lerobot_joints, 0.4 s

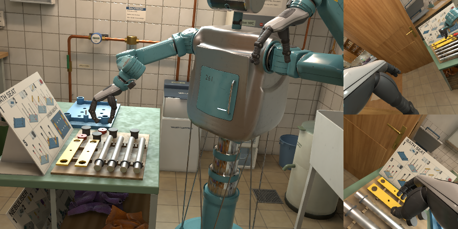R joints 71 32 -72 101 34 -99 101, 549 -176 162, 6 10 -99, 77 -64 -1, 32, tips 15 24 125, 21 70 125, 4 70 125. L joints 92 77 -30 117 99 -107 27, 354 360 474, 1 0 -100, -97 26 -1, 96, tips 15 12 123, 21 -106 124, 4 -106 125. Torso joints 351. Base. Camera 1172 852 610, -65 -69 -33, -74 66 8
{"right_j1.pos": 71.1, "right_j2.pos": 32.3, "right_j3.pos": -72.5, "right_j4.pos": 101.2, "right_j5.pos": 33.6, "right_j6.pos": -99.2, "right_j7.pos": 100.8, "right_grip.pos": 33, "right_thumb_x.pos": 15.1, "right_thumb_y.pos": 23.5, "right_thumb_z.pos": 124.5, "right_index_x.pos": 21.1, "right_index_y.pos": 70.2, "right_index_z.pos": 125.4, "right_middle_x.pos": 4.2, "right_middle_y.pos": 70.5, "right_middle_z.pos": 125.2, "left_j1.pos": 91.6, "left_j2.pos": 76.7, "left_j3.pos": -30.0, "left_j4.pos": 117.2, "left_j5.pos": 99.3, "left_j6.pos": -106.7, "left_j7.pos": 26.7, "left_grip.pos": 100, "left_thumb_x.pos": 15.2, "left_thumb_y.pos": 12.0, "left_thumb_z.pos": 123.1, "left_index_x.pos": 21.2, "left_index_y.pos": -105.7, "left_index_z.pos": 124.2, "left_middle_x.pos": 4.1, "left_middle_y.pos": -106.2, "left_middle_z.pos": 125.3, "t1.pos": 351.2, "forward.pos": 0.0, "left.pos": 0.0, "turn_left.pos": 0.0}

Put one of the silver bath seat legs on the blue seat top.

{"right_j1.pos": 69.7, "right_j2.pos": 31.4, "right_j3.pos": -74.2, "right_j4.pos": 101.0, "right_j5.pos": 31.1, "right_j6.pos": -98.3, "right_j7.pos": 104.6, "right_grip.pos": 33, "right_thumb_x.pos": 15.2, "right_thumb_y.pos": 23.6, "right_thumb_z.pos": 124.5, "right_index_x.pos": 21.0, "right_index_y.pos": 70.3, "right_index_z.pos": 124.7, "right_middle_x.pos": 4.2, "right_middle_y.pos": 70.0, "right_middle_z.pos": 125.4, "left_j1.pos": 91.5, "left_j2.pos": 76.8, "left_j3.pos": -30.0, "left_j4.pos": 117.2, "left_j5.pos": 99.3, "left_j6.pos": -106.6, "left_j7.pos": 26.7, "left_grip.pos": 100, "left_thumb_x.pos": 15.2, "left_thumb_y.pos": 12.0, "left_thumb_z.pos": 123.1, "left_index_x.pos": 21.2, "left_index_y.pos": -105.7, "left_index_z.pos": 124.2, "left_middle_x.pos": 4.1, "left_middle_y.pos": -106.2, "left_middle_z.pos": 125.3, "t1.pos": 351.6, "forward.pos": 0.1, "left.pos": -0.1, "turn_left.pos": 0.0}
